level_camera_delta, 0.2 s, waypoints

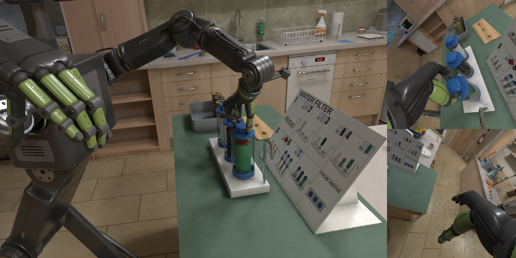R -177 133 308, 0 100 0, 98 0 -19, 96, tips 15 -12 123, 21 106 124, 4 106 125, -13 107 122, -28 104 102. L 122 377 805, 1 100 -1, 39 -1 -92, 39, tips 18 -19 124, 24 -73 125, 6 -73 125, -10 -43 56, -22 -42 51. Base. Camera 595, -4 42 91, 100 9 0

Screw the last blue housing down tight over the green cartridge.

R500500500500500500500 L499499500500500500485t500468490i499515497m500515495r500500499l501501501 B500500500
